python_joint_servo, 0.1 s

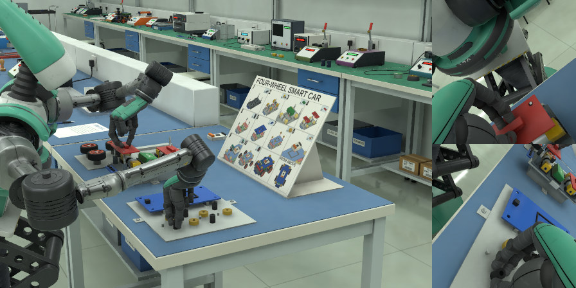R joints 88 72 -66 102 121 -87 -75, 471 -261 20, 0 0 -100, -26 97 0, 8, tips 15 32 125, 24 54 126, 6 55 126, -10 40 66, -22 39 59. L joints 103 42 -66 111 134 -110 -83, 367 108 119, -1 -1 -100, 97 24 -1, 7, tips 15 -36 124, 24 -59 125, 6 -58 126, -10 -43 56, -22 -41 51. Torso joints 113. Base. Camera 335 -1601 583, 17 95 -27, 98 -18 -1
right.servo_j([1.541, 1.250, -1.145, 1.783, 2.112, -1.521, -1.306])
right.gripper.move(0.008)
right.move_thumb(0.015, 0.032, 0.125)
right.move_index(0.024, 0.054, 0.126)
right.move_middle(0.006, 0.055, 0.126)
right.move_ring(-0.010, 0.040, 0.066)
right.move_little(-0.022, 0.039, 0.059)
left.servo_j([1.791, 0.728, -1.154, 1.930, 2.333, -1.924, -1.450])
left.gripper.move(0.007)
left.move_thumb(0.015, -0.036, 0.124)
left.move_index(0.024, -0.059, 0.125)
left.move_middle(0.006, -0.058, 0.126)
left.move_ring(-0.010, -0.043, 0.056)
left.move_little(-0.022, -0.041, 0.051)
torso.move(0.113)
base.move(0.000, 0.000, 0.000)

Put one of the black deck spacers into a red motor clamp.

right.servo_j([1.547, 1.248, -1.140, 1.782, 2.115, -1.530, -1.299])
right.gripper.move(0.000)
right.move_thumb(0.016, 0.044, 0.120)
right.move_index(0.023, 0.052, 0.124)
right.move_middle(0.006, 0.049, 0.123)
right.move_ring(-0.010, 0.040, 0.063)
right.move_little(-0.021, 0.039, 0.057)
left.gripper.move(0.000)
left.move_thumb(0.015, -0.048, 0.120)
left.move_index(0.023, -0.054, 0.123)
left.move_middle(0.006, -0.051, 0.123)
left.move_little(-0.021, -0.041, 0.052)
